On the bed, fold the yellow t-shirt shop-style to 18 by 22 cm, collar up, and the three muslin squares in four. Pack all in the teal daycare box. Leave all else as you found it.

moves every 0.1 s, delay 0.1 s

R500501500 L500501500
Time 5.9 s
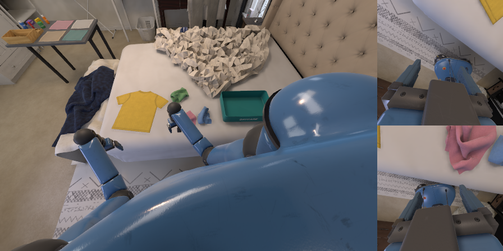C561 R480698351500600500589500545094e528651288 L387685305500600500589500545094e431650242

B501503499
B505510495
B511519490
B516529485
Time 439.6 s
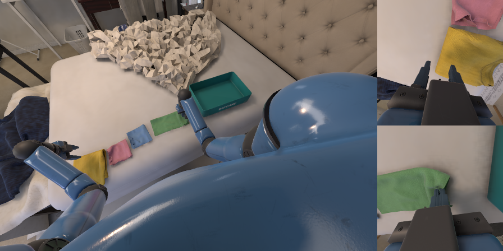C561 R490692375493599509592503538003e528648298 L341678302497597522541522411048e407641246

R500499500
hold
hold
hold
R501503500499500500500
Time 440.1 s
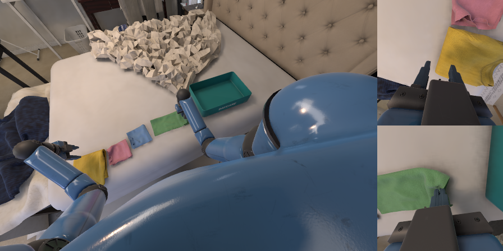C561 R490691375495599511592501538003e528648298 L341678302497597522541521411048e407641246

R501504500
R502507501498500501500
R503509502497500501500
R503510502497500501500
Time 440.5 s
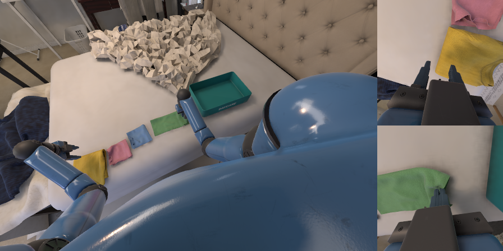C561 R490693375494599509592502538003e528648299 L341678302497597522541522411048e407641246

R503510501497500501500
R502508501498500501500
R501505500498500501500
R501503500499500500500
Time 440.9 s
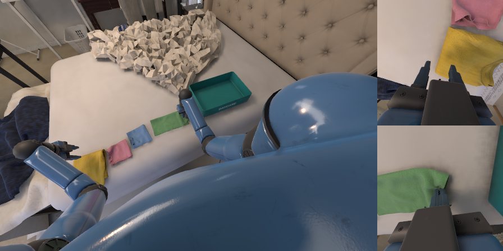C561 R491696376493600505592505538003e528647300 L341678302497597522541521411048e407641246

hold
hold
hold
R500500500500500500508
R500499500500500500518
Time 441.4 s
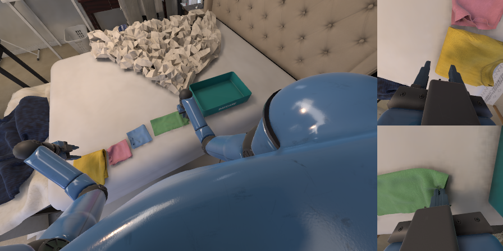C561 R492697376493600504592505538003e528647301 L341678302497597522541521411048e407641246

R500498500
R500498499500500500528
R500498499
R501499500501501500514
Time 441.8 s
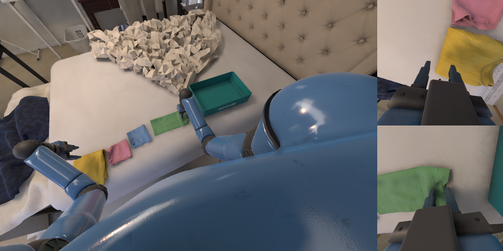C561 R492695376493600504592505538031e528647301 L341678302497597522541521411048e407641246

R501499500
R500499500
R500499500
R500500500
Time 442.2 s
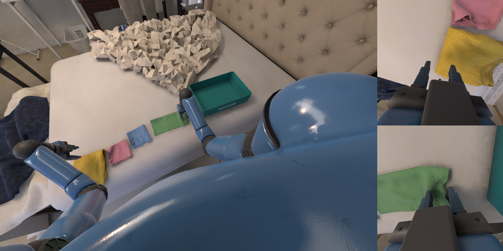C561 R492694376493600505593505537041e528647300 L341678302497597522541522411048e407641246

hold
hold
R499507500
R499512499
R498514499
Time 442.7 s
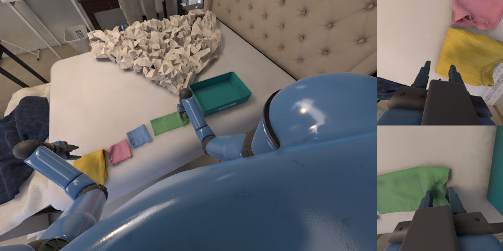C561 R492695376493600505593505537041e528647300 L341678302497597522541522411048e407641246

R498512499
R499508499
hold
R500503500
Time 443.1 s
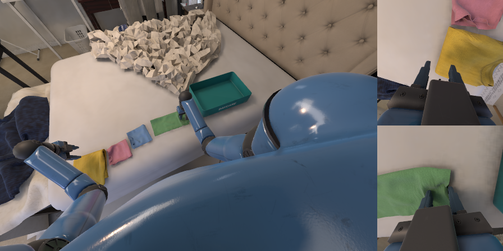C561 R491699375493600505593505537041e528647300 L341678302497597522541522411048e407641246

hold
hold
R500504500
hold
R500505500
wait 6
R500505500499500501495
hold
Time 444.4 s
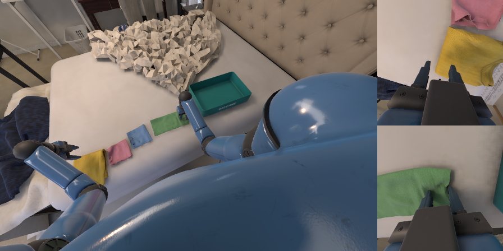C561 R491699376493600505593505537041e528647300 L341678302497597522541522411048e407641247

R499506500500499501490
R499506500500499501490
R498505499499500502490
R497505499
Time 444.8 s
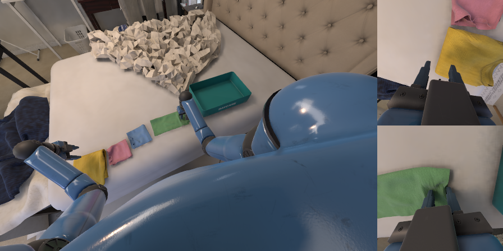C561 R491700376492600505592505538031e528647300 L340678302497597522541522411048e407641247

R496505498499499502497
hold
R496505499499500502493
hold
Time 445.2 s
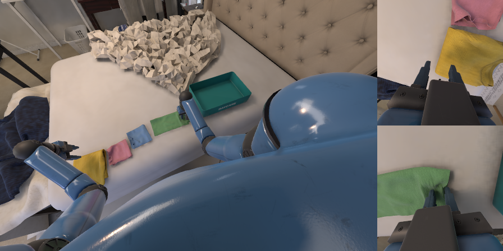C561 R491700376492600504592506538025e528647300 L340678302497597522541522411048e407641247

R496505499499500503496
hold
R496505498499500502494
hold
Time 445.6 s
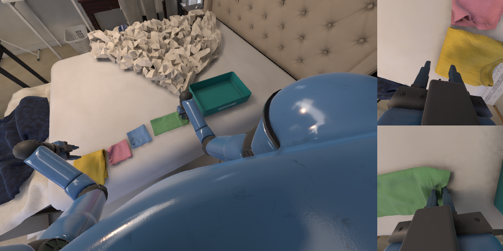C561 R491700376491600504592507538016e528647301 L340677302497597522541522411048e407641247

R496505499499499502497
hold
R498505499500500502497
R498505499
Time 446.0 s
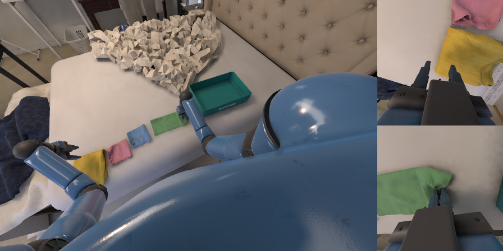C561 R490700375489599503592509538008e528647301 L340678302497597522541522411048e407641247

R499505498499500501500
R499505498
R499505499499500501500
hold
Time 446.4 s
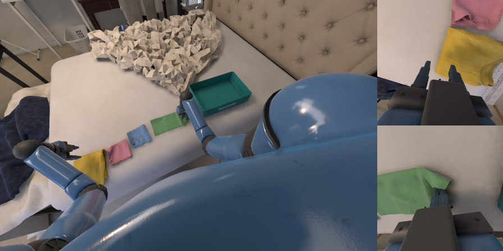C561 R489700375488599503592510538003e528647300 L340678302497597522541522411048e407641246

hold
R499506499
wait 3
R500504498500500500500
R499502498501500499500
